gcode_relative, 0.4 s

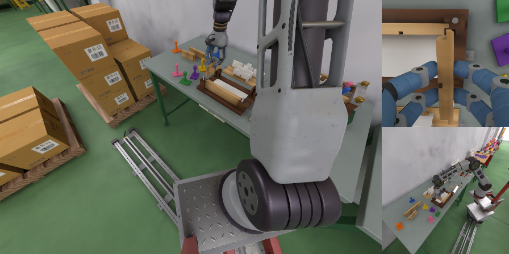R 920 -91 140, -4 0 -100, 81 58 -3, 12, tips 18 -14 146, 18 15 146, -18 15 146, -18 -14 146. Base. Camera 292 175 520, 54 -12 -83, -21 -98 0

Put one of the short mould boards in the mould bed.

G91 G1 X4.7 Y-0.1 Z-11.4 A0.9 B-1.1 C-1.0 S0.0
